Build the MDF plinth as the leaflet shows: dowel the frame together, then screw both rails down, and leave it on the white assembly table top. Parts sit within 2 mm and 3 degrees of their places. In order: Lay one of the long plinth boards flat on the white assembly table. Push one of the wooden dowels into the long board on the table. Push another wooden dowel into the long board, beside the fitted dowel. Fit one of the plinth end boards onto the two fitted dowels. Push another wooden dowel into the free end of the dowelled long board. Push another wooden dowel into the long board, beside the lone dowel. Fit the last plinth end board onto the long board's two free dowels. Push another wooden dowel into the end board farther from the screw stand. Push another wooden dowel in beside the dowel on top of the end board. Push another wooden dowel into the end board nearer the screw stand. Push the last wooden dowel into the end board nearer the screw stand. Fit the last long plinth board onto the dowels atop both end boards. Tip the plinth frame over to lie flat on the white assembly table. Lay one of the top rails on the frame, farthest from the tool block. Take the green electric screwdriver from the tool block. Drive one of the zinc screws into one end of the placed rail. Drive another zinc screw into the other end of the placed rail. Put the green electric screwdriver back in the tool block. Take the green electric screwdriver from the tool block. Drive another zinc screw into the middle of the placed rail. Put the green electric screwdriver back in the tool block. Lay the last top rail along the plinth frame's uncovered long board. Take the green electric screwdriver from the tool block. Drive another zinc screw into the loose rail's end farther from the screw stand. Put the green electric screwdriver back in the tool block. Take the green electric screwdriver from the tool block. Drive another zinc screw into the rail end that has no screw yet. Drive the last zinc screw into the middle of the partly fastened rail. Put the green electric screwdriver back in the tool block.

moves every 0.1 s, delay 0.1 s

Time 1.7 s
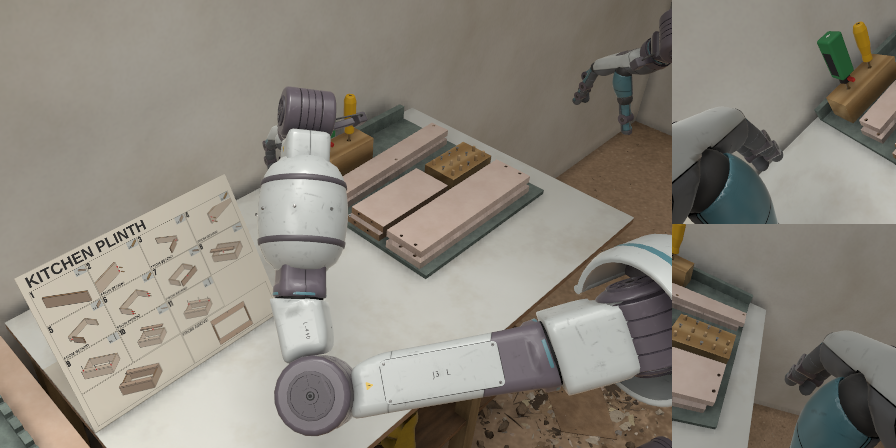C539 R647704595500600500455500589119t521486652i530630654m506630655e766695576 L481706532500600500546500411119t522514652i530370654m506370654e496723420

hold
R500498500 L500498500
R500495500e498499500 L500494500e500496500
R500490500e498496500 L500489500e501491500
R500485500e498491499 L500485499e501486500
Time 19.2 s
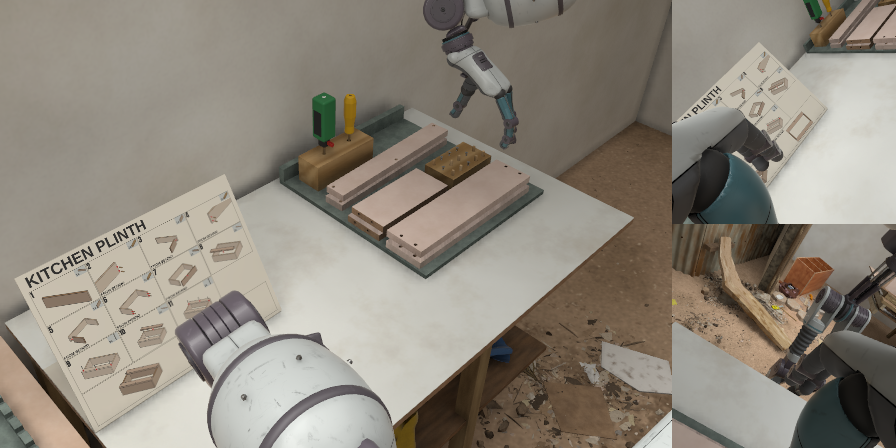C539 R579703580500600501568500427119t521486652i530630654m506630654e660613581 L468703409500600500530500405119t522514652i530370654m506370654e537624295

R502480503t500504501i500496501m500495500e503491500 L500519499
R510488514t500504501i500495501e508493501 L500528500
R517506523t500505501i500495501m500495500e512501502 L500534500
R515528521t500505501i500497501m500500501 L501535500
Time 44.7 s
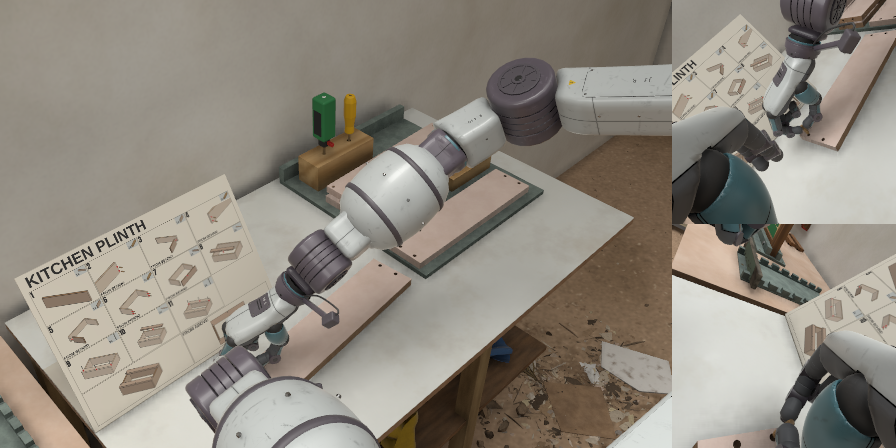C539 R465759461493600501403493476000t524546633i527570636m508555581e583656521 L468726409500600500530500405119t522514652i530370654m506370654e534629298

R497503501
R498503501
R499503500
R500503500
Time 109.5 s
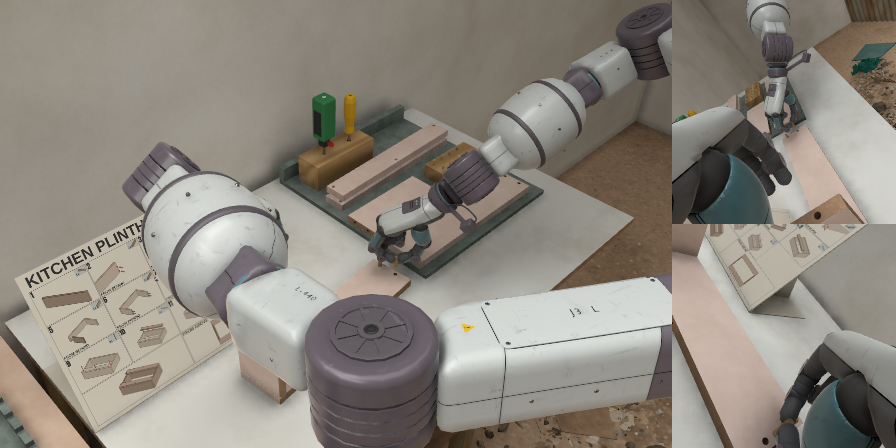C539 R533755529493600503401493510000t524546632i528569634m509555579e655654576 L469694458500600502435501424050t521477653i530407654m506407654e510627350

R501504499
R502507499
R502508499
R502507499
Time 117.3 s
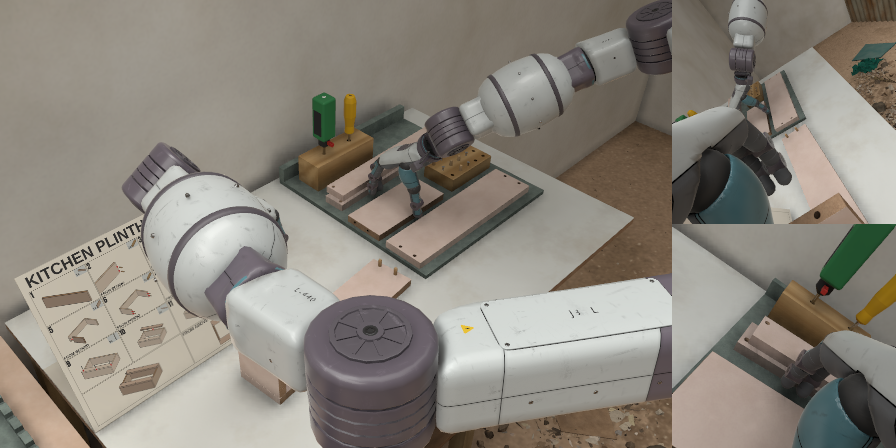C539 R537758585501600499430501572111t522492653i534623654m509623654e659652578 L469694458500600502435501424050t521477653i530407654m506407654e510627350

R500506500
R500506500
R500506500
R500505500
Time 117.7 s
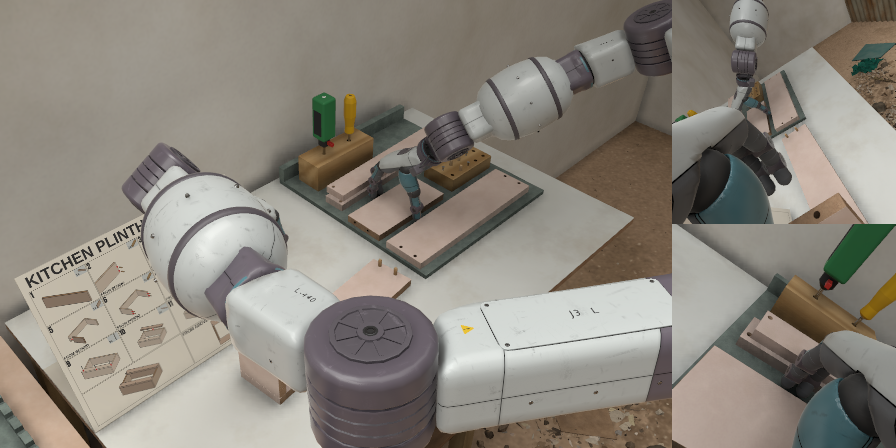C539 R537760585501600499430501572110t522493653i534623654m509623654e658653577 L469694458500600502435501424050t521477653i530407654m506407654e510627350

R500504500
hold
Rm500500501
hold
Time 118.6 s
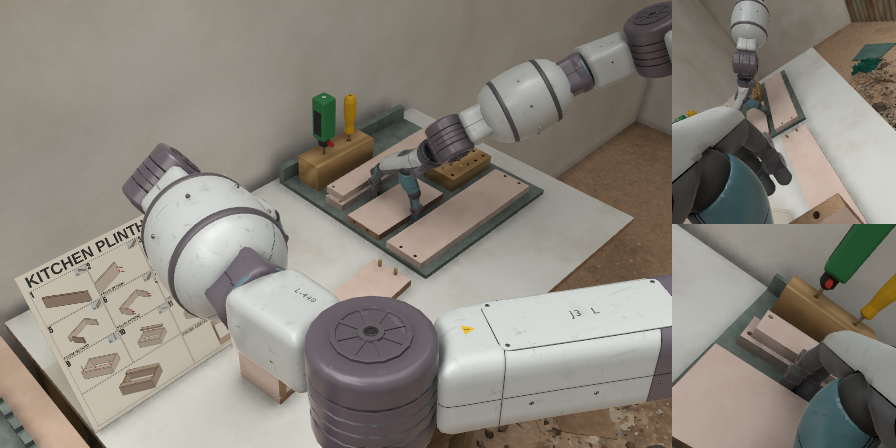C539 R537761585500600500430500572103t522497653i533618655m509621654e658654577 L469694458500600502435501424050t521477653i530407654m506407654e510627350

Ri500495500m500494501
Ri500495500m500494501
Ri500501500m500494501
Ri500501500
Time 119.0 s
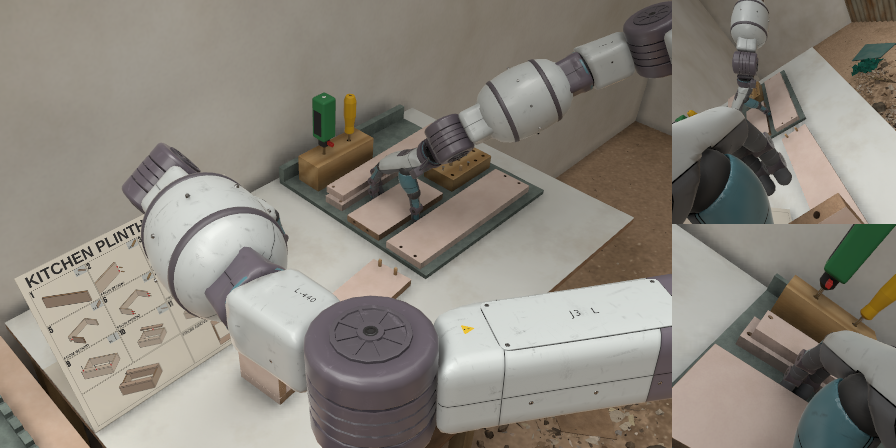C539 R537761585500600500430500572101t522495653i533613654m509619654e658654577 L469694458500600502435501424050t521477653i530407654m506407654e510627350

hold
Rm500495500
Rm500495500
Rm500495500
Rm500494500
hold
Rm500494500
Rt500505501i500498500m500498501
Rt500523502i500489501m500490500
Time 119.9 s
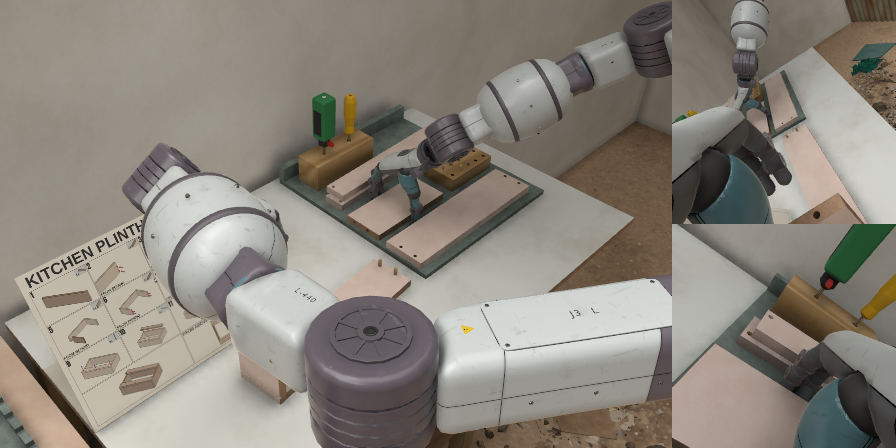C539 R537761585500600500430500572099t522495653i533615654m509614654e658654577 L469694458500600502435501424050t521477653i530407654m506407654e510627350

Rt501540500i499481500m500482499
Rt502547497i499477500m499477497
Rm499476497
Ri498476499
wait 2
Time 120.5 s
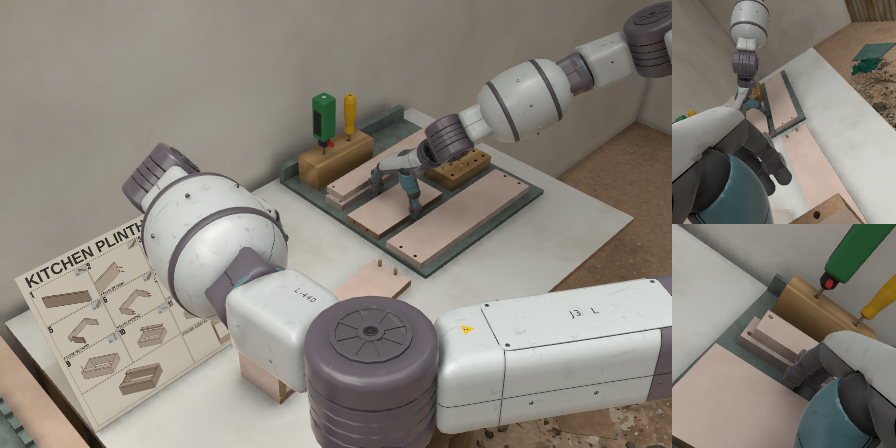C539 R537761585500600500430500572093t521500654i534613654m509614654e658654577 L469694458500600502435501424050t521477653i530407654m506407654e510627350

R501494499 L506493507
R501485499 L514485514500501500500
R499474500498500501500 L521476521500502500500
R500468498497500503500e511484506 L526472524500503500500e498485510
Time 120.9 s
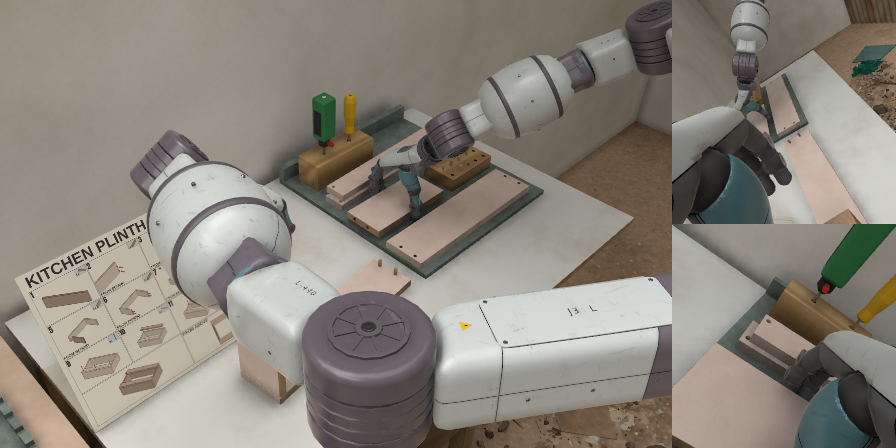C539 R536757585500600499430501572093t522499654i533613654m509613654e659652578 L472689462500600502434501425050t521477653i530407654m506407654e510626350

R500465490493501507500e518485507 L528470526499503500500e498483513
R498463481489501511500e524489506 L528469527499503500500e498484514
R497464474487501513500e525493505 L529470528500503499500e498486515
R495466469487501513500e522496504 L528470527500502499500e498486516
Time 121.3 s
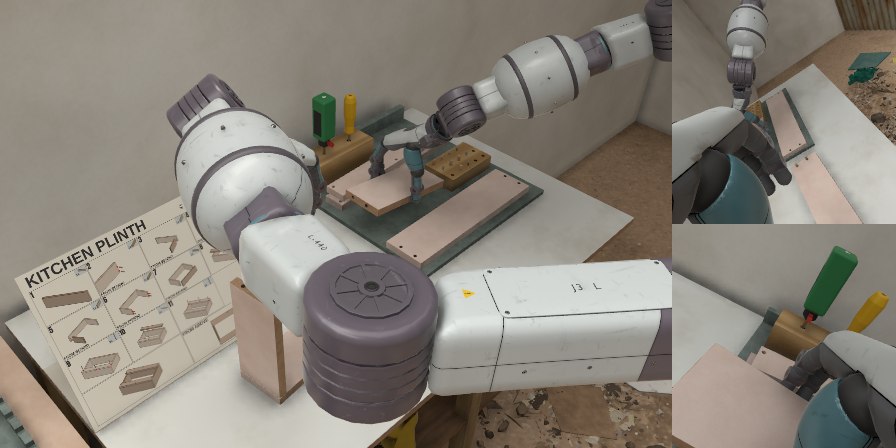C539 R535741579488599488431500572093t522499654i533613654m509613654e667647580 L485676473500600501431500428050t521477653i530407654m506407654e509619356

R494469464487501513500e518499502 L528469527500502499500e498485518
R493470461487500513500 L528469527500503500500e499485519
R493473461487500513500 L528469528500503500500e499485521
R493476460487501513500 L527470527500503499500e500485522
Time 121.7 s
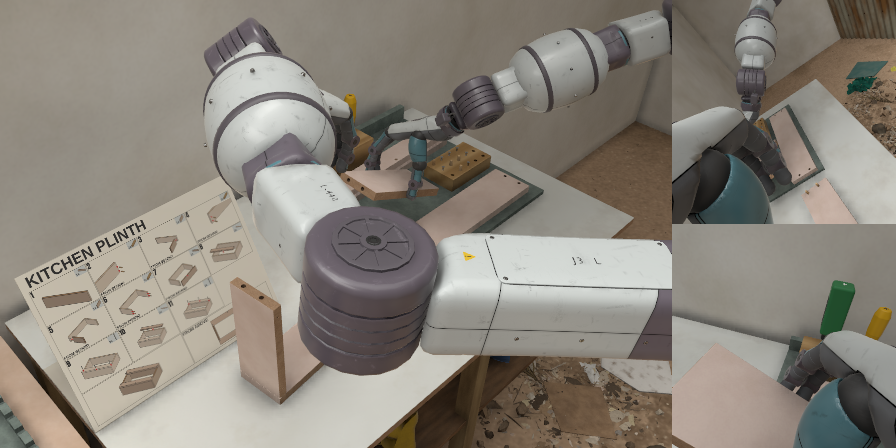C539 R531727562468590471432500573093t522499654i533613654m509613654e675646581 L497662485500600500428500431050t521477653i530407654m506407654e508612363

R493478460487501513500 L526472526500503499500e500485522
R492478461487500513500 L523474523500503500500e501486520
R492482461487500513500 L518482517500502500500e501491516
R491480462487500514500 L512486511
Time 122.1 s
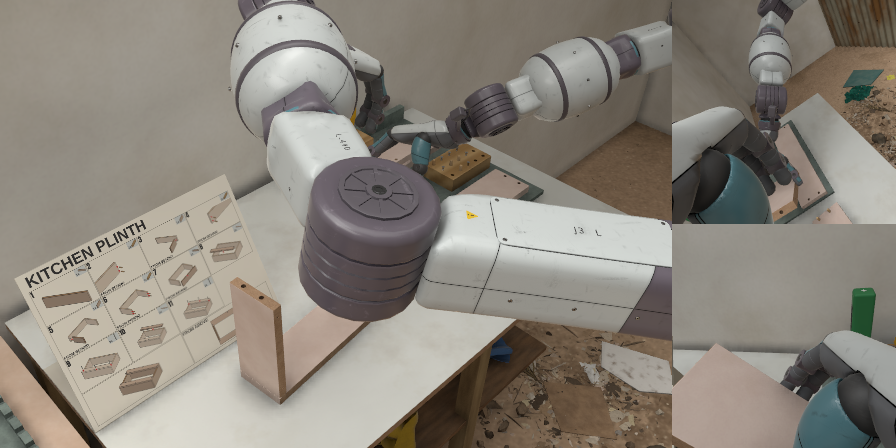C539 R527717544452575456433500574093t521499654i533613654m509613654e679651581 L509651496500600500425500434050t521477653i530407654m506407654e509606373

R491482462487500514500 L505493505
R491484462487500513500
R491483464487500513500
R491482465487501514500
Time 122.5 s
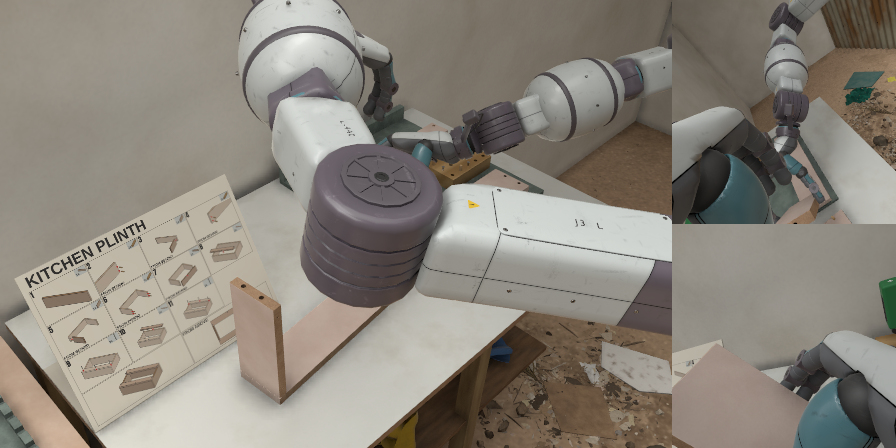C539 R522708527438555443433500574093t521499654i533613654m509613654e681662577 L511648498500600500425500434050t521477653i530407654m506407654e509604376

R492483466487501514500e501543481
R492481467487501513500
R491479468487501513500
R492481469487501513500
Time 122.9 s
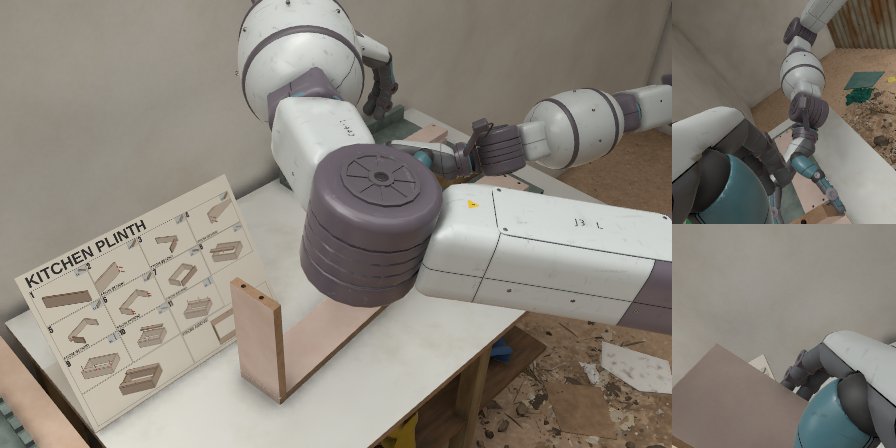C539 R517698513429530436433501575093t521499654i533613654m509613654e680680570 L511648498500600500425500434050t521477653i530407654m506407654e509604375

R492482471488500513500
R493483474489500512500
R495487481491501509500
R497492487494501506500
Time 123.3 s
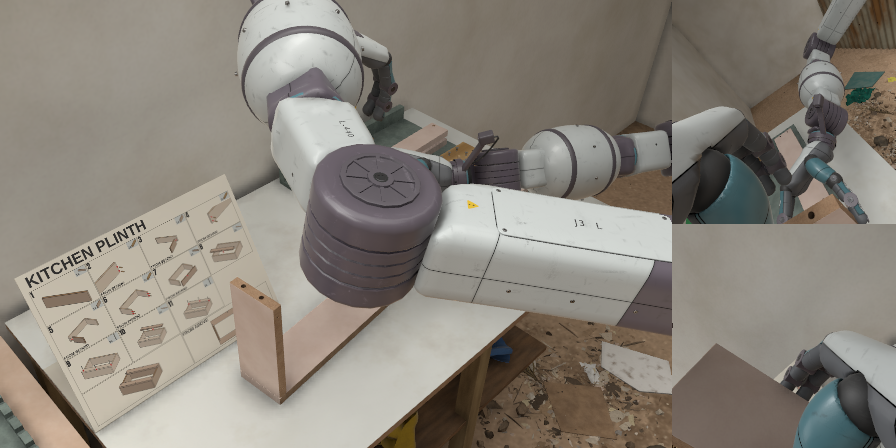C539 R514690501426506433433501575093t521499654i533613654m509613654e678700556 L510648498500600500425500434050t521477653i530407654m506407654e509604375

R498495494497501504500e498514487
Re499505496
hold
hold
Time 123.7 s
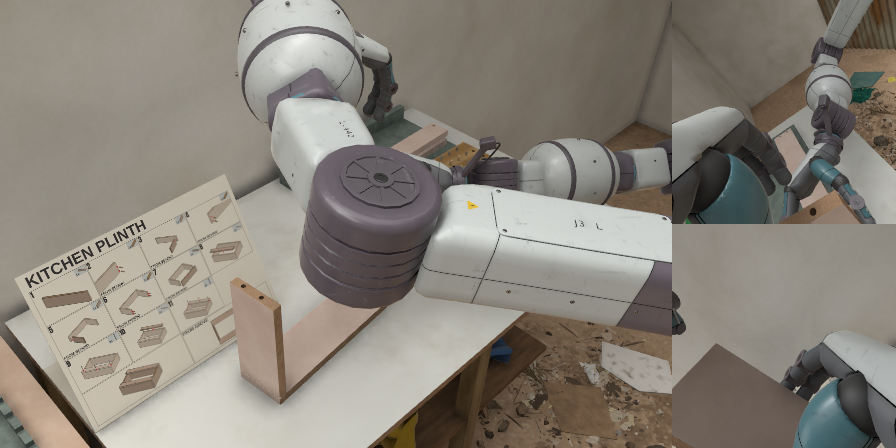C539 R513688499425501434434501575093t521499654i533613654m509613654e678707549 L511648498500600500425500434050t521477653i530407654m506407654e509604375

R500499499
hold
R500499499 L501500499
R500499499
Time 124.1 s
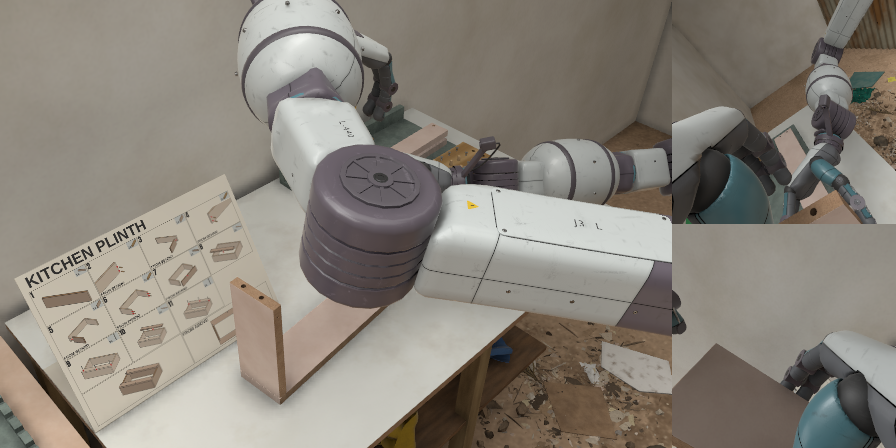C539 R513688499425500434434501575093t521499654i533613654m509613654e677708549 L511648498500600500425500434050t521477653i530407654m506407654e509604375

R501499499
hold
hold
hold
L501510499499501501500t500497500i500502500m500503500
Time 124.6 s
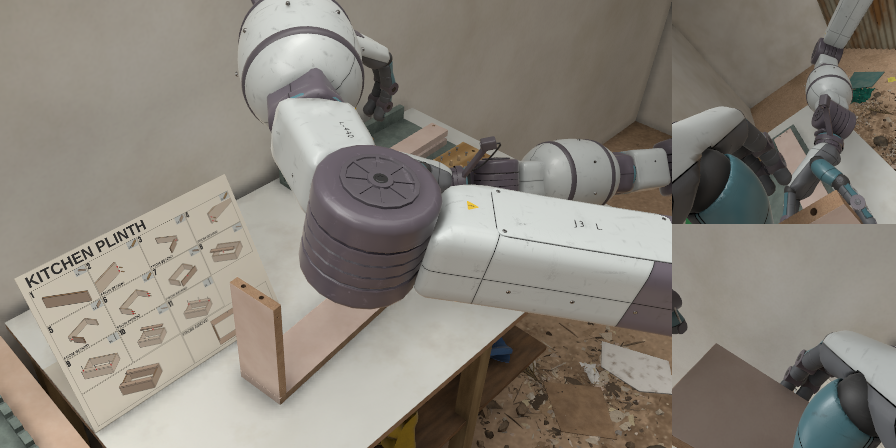C539 R513687498425500434434501575093t521499654i533613654m509613654e677708549 L511648497500600500425500434050t521477653i530407654m506407654e509604375

L501521499499502501500t500493500i500506500m500506500
L501528500t500490500i500509500m500509500e498511500
L500530500t501497500i500501500m499500500e499512497
L500531499501499500500t502485497i499509498m500504499e499514497
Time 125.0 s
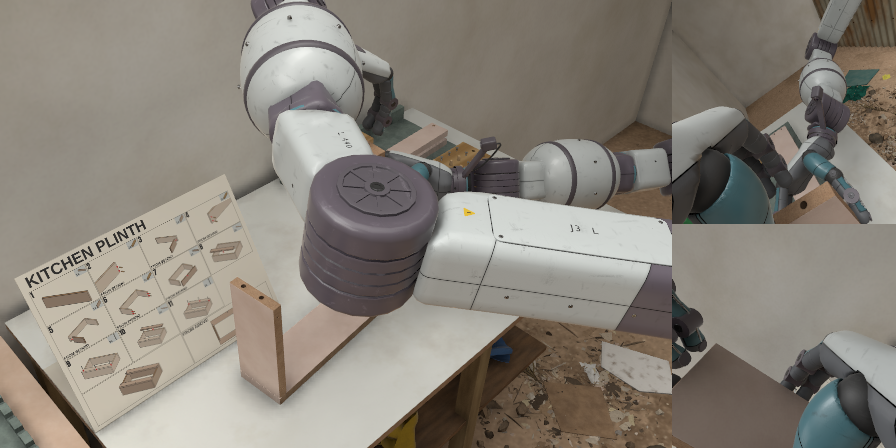C539 R513688498425501434434501575093t521499654i533613654m509613654e678708549 L511656497500600499424499435039t521472653i530412654m506413654e509607376

L500531499t500501500i500501500m500501500e499515497
L501532499t500499501i500503501m500504501e498515499
L501531499t499505502i500498501m500500501e498514499
L500524500t501487497i500508498m500504499e499511500
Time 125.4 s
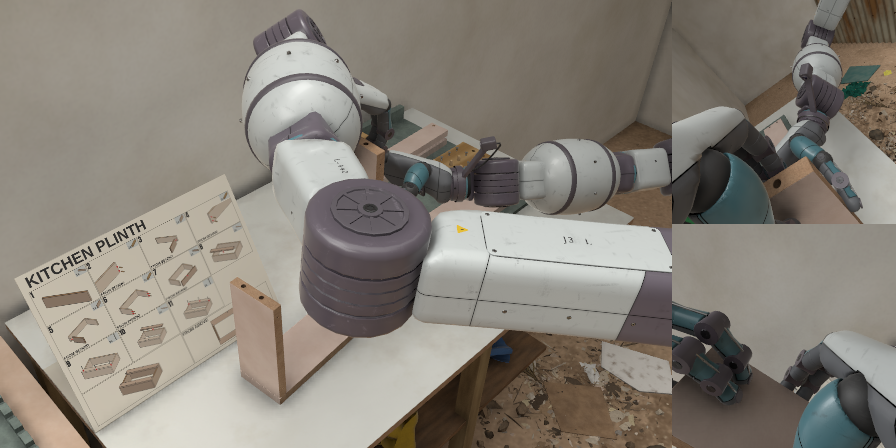C539 R513688498425501434434501575093t521499654i533613654m509613654e678708549 L511670497500600500424500435031t522467652i530416654m506415654e508614375

L500515500t500501500i500502500m500502500e500507500
L500508499t500497500i500502500m500502500
Lt501491498i500505499m500504499
L500500500t502479494i500513496m500507497
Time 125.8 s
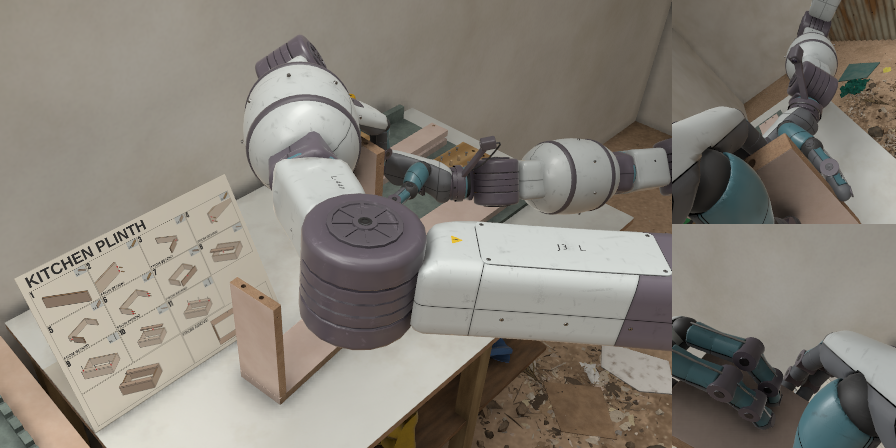C539 R513687498425500434434501575093t521499654i533613654m509613654e678707549 L511677497500600500424500435025t522464652i530419654m506418654e508617374

Lt499504501i500498501m500499500
Lm500499501
Lt499503501i500498501
Lt501489497i500507498m500503499
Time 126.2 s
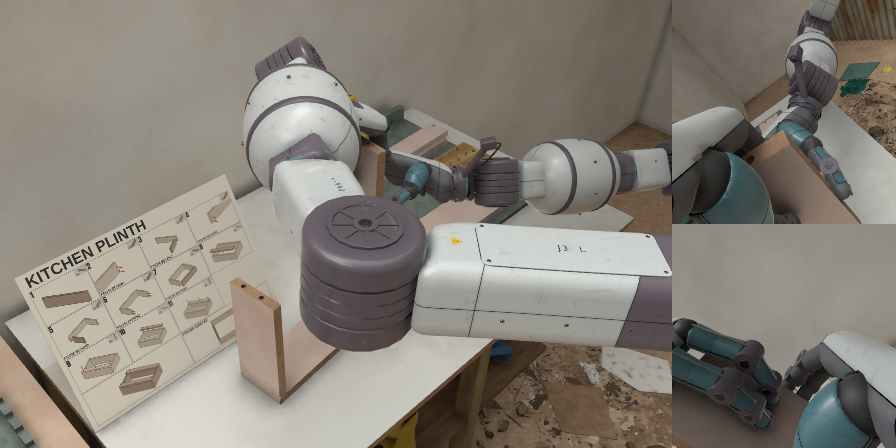C539 R513688498425500434434501575093t521499654i533613654m509613654e678708549 L511677497500600500424500434022t521462652i530420654m506420654e508617374

Lt502478494i500513496m500506498
Lt502479494i499513496m500507498
hold
Li499512497m500505499
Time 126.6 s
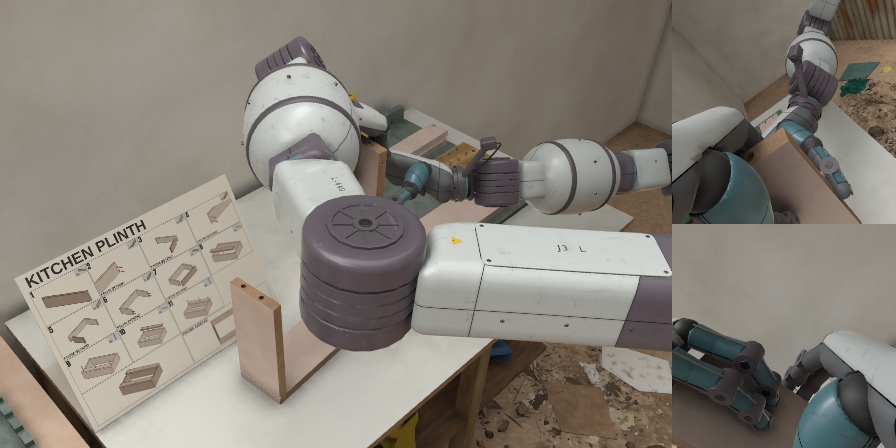C539 R513687498425500434434501575093t521499653i533613654m509613654e678708549 L511677497500600500424500434013t522457652i530424653m506423653e508617374

Lt502482494i500512496m500505498
Lm500506498
Lt502481494i500512496
hold
Rt502534499i499482500m500482498
Rt501512501i500494501m500494500
R500500500t500499500i500501500m500501500
R501500500
R501500501i500501500m500501500
Rt500500501
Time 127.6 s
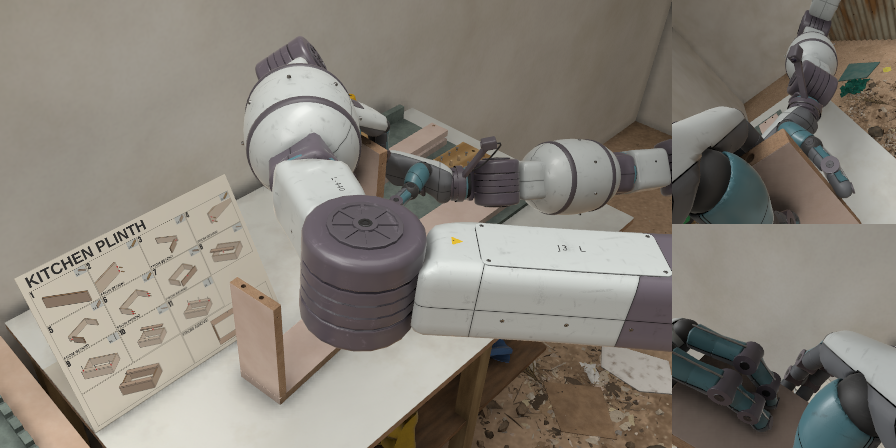C539 R513688499425500434434501575098t520496653i533615654m508615654e678708549 L511677497500600500424500435013t521457652i530424654m506424653e508617374

R501499501t501498500i500503500m500502500
R502500501t501494500i500508500m500509500
R503500502t501492499i500509500m500511500
R509500507t500495499i500507500m500508500
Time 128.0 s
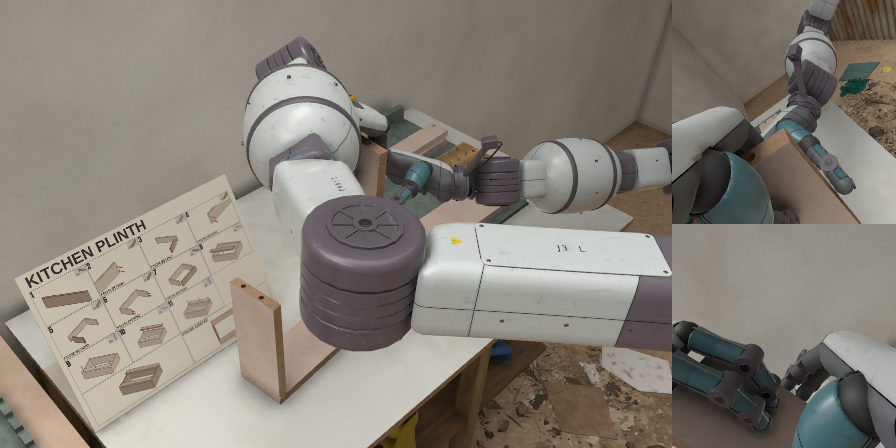C539 R514687499425500434434501575108t521492653i533620654m509620654e678707549 L511678497500600500424500435013t521457652i530424654m506424653e508617374

R517500514t500499500m500502500
R527500522501499499500t500502500
R534498526503498499500t500502500
R532497518508496496500
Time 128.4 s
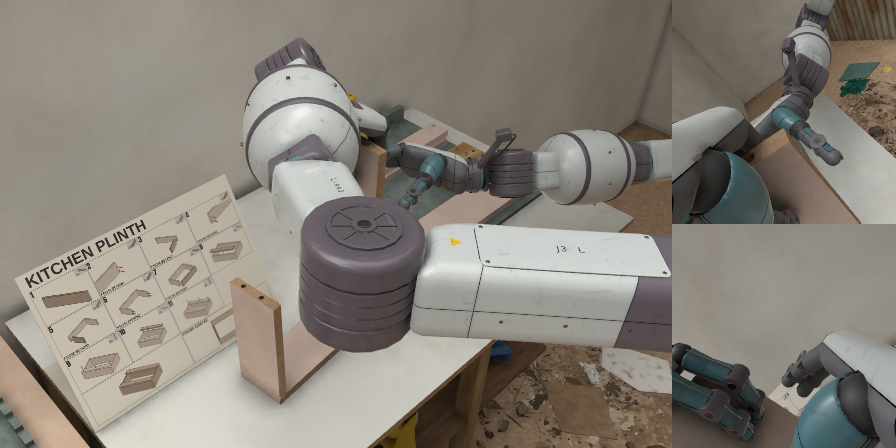C539 R523687506425502434434501575115t521490653i533625654m509625654e687704552 L511678497500600500424500434013t521457652i530424654m506424653e508617374

R526497506513495493500e516442542
R521496502516494492500
R520500502516494491500
R520501504515493490500
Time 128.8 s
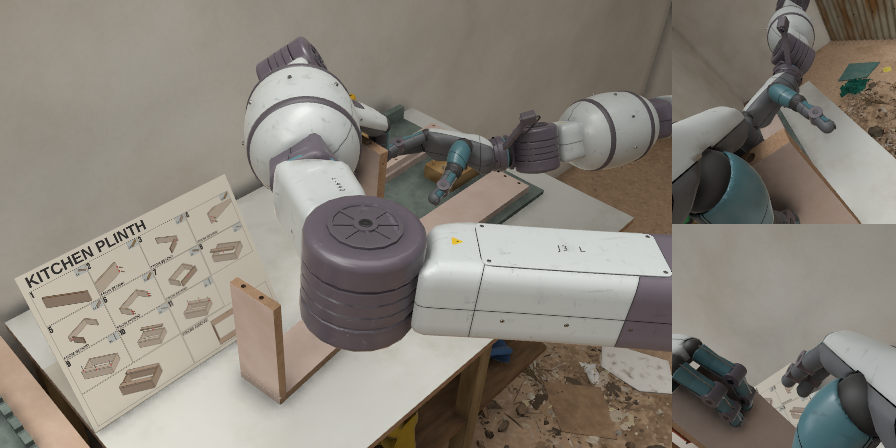C539 R535687509431522431428494570114t521491653i533625654m509625654e696683567 L511678497500600500424500434013t521457652i530424654m506424653e508618374

R521504506515493490500 L502499501
R521507508516493491500 L506505508
R520510509516493491500 L509512516500499500500
R520513512516493492500 L512520523500496500500e500505517
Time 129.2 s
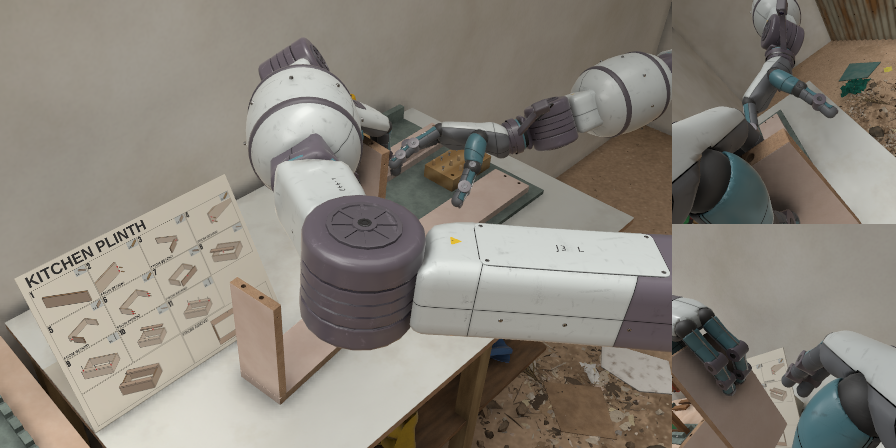C539 R544691511442546433421490561114t521491653i533625654m509625654e700659577 L513679499500600500425500434013t521457652i530424654m506424653e508618375

R519515514516492492500 L515526528501493500500e501506518
R520517515516492492500 L517529530501492500500e501510520
R520518516516492492500 L518530531501494500500e501512524
R520521516516492492500 L518531531501496500500e502513527
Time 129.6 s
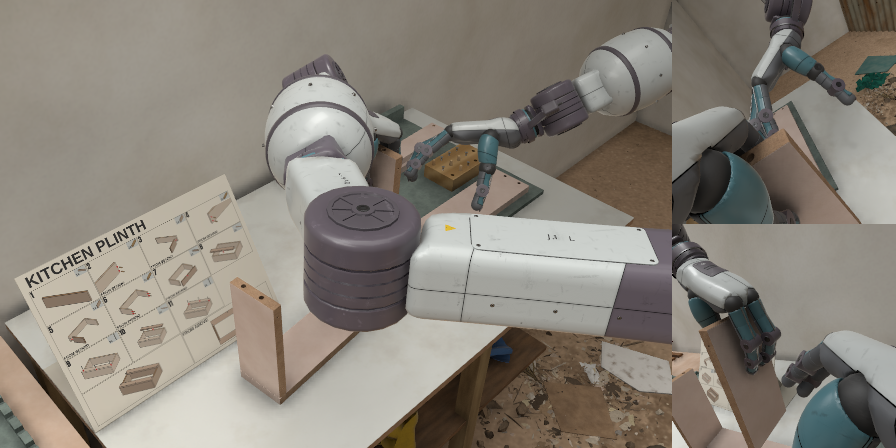C539 R554699517456567441414486549114t521491653i533625654m509625654e703643580 L519691511500600500431500427013t521457652i530424654m506424653e508621384

R518521518516492493500 L518530531501496500500
R517521520515492493500 L517530531
R518523522515492493500e502482501 L517533529501498500500
R517522524516491493500 L514533524
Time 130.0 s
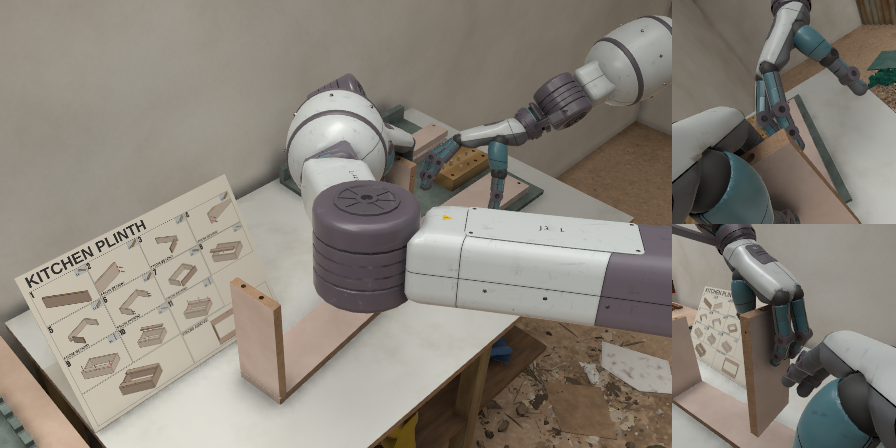C539 R562709526470583454407486535114t521491653i533625654m509625654e705634581 L527705525501600500435500424013t521457652i530424654m506424653e510628396

R515522526516491493500 L510530517501499501500e505514518
R514522528515491493500 L505525508e503510511
R513521531515490493500 L502517502
R511520535515490493500 L500508499
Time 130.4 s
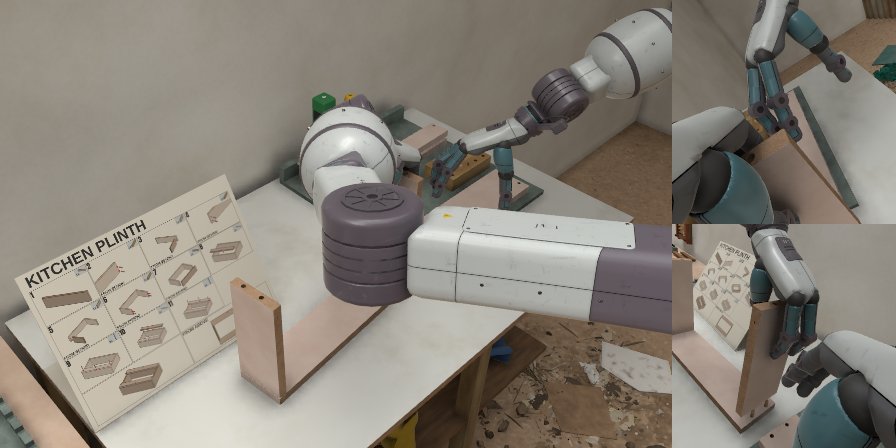C539 R570720539484594471403490520114t521491653i533625654m509625654e706628581 L530717531500600500436500423013t521457652i530424654m506424653e512635405

R510519537515491494500 L500502500
R509519539515492494500e494492501
R508518538514492494500e492493501
R505512530510494495500e496499501
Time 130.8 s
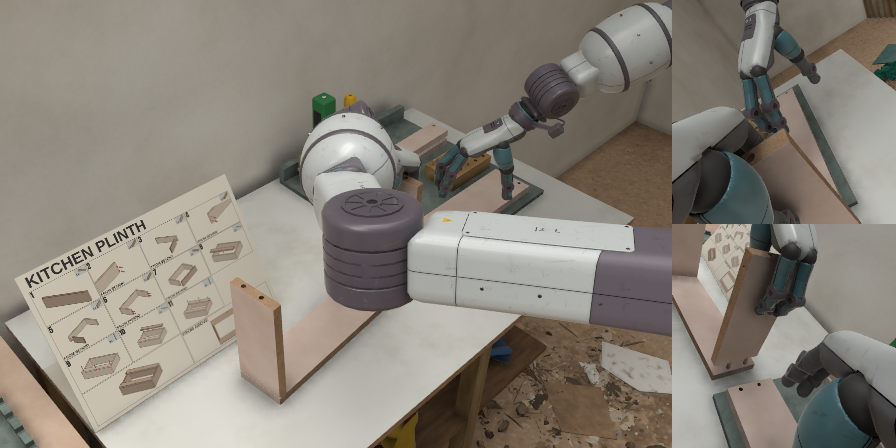C539 R575729556496600491400496505114t521491653i533625654m509625654e704625582 L530719531500600501436501423013t521457652i530424654m506424653e512637405

R503508520507497497500e500506500
R502505510504499498500e501506500
hold
hold
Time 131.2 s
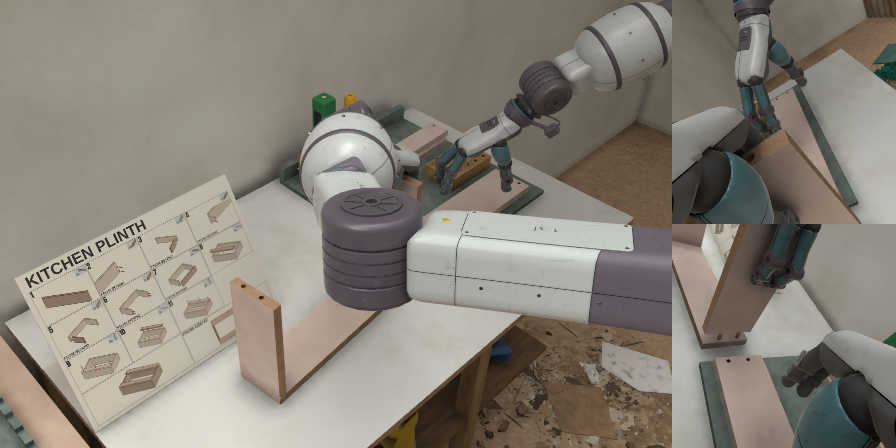C539 R577732564500600499400500500114t521491653i533625654m509625654e703626582 L530719531500600501436501423013t521457652i530424654m506424653e512636405

hold
hold
hold
L500498500
R500499501
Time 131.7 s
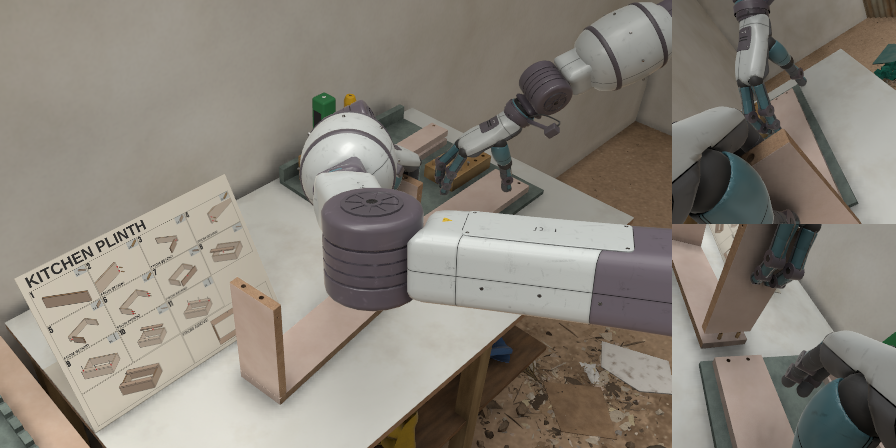C539 R577732564501600499400501500114t521491653i533625654m509625654e703626582 L530719531500600501436501423013t521457652i530424654m506424653e512636405

L500498500
hold
hold
L498502500501500499500
L496503499502499498500
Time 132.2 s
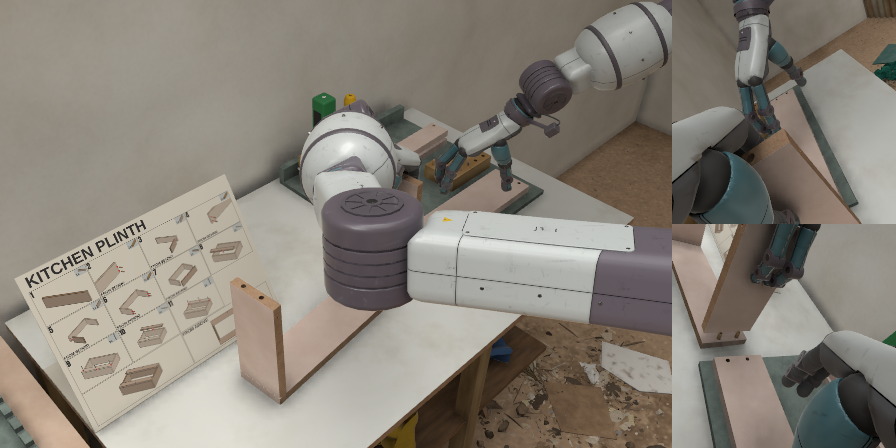C539 R577732564501600499400501500114t521491653i533625654m509625654e703626582 L530719531500600501436501423013t521457652i530424654m506424653e512636405

L496503499502499498500
hold
hold
hold
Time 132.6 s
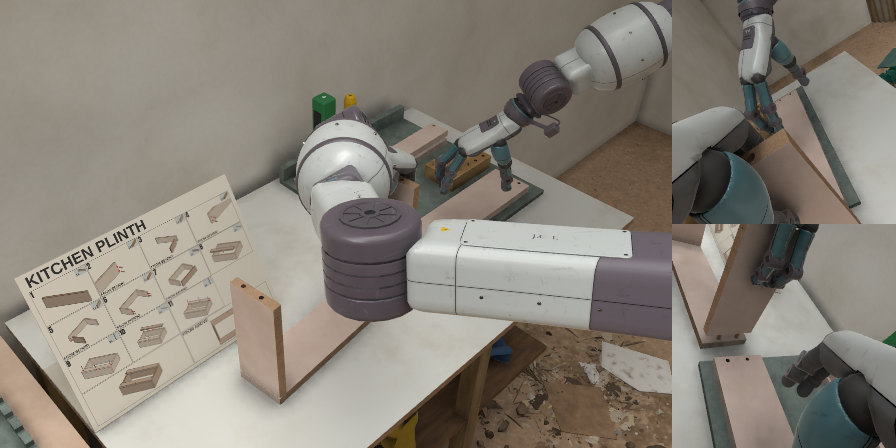C539 R577731564501600499400501500114t521491653i533625654m509625654e703626582 L529720531502600503436504423013t521457652i530424654m506424653e512639403

hold
hold
L501501499
L501502499
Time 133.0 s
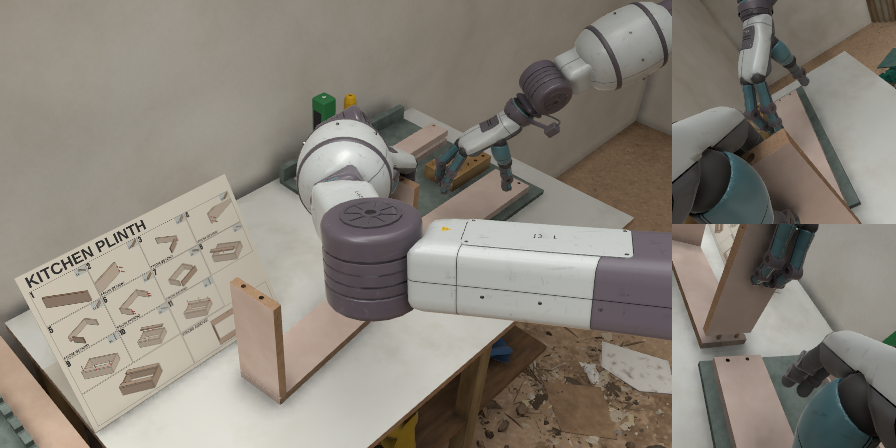C539 R577732564501600499400501500114t521491653i533625654m509625654e703626582 L529720531502600503436504423013t521457652i530424654m506424653e512639403

L501504499
R500500500 L500505500
L500505500
L500505500
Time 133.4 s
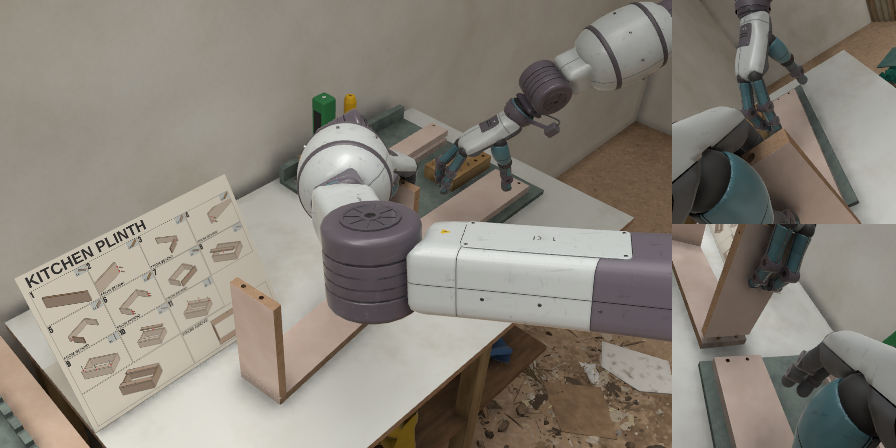C539 R577732564501600499400501500114t521491653i533625654m509625654e703626582 L529722531502600503436504423013t521457652i530424654m506424653e512640403

hold
hold
hold
L500506499t502477492i500515495m501508497
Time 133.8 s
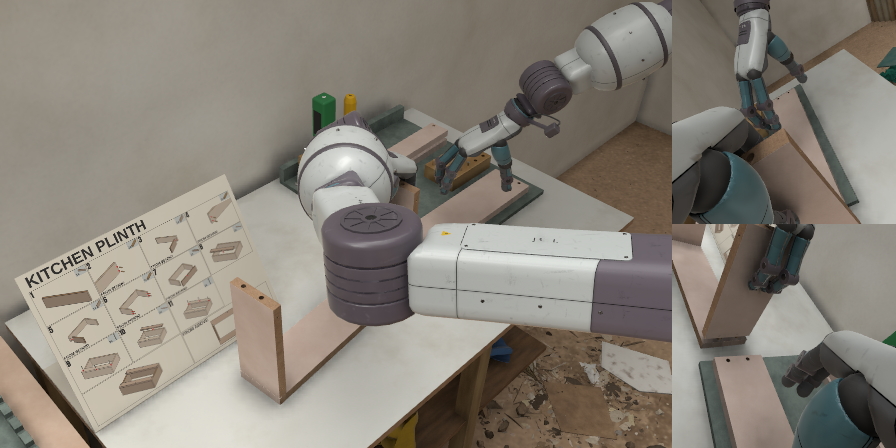C539 R577732564501600499400501500114t521491653i533625654m509625654e703626582 L529722531502600503436504423013t521457652i530424654m506424653e513641404

L500510499t504466485i500523491m501512495
L500513499t504465484i500524490m501513494e501504503
L501515499t504464483i499525489m501514494
L501517499i498525490
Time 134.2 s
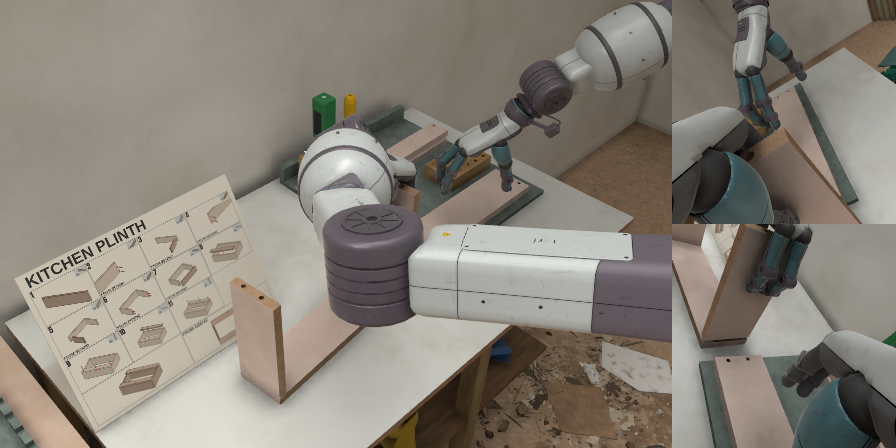C539 R577731564501600499400501500114t521491653i533625654m509625654e703626582 L529724531502600504437504423011t521456652i531425654m506424653e513642404

L501519499t505464483m500513495
L500520499
L500522499
L501524499
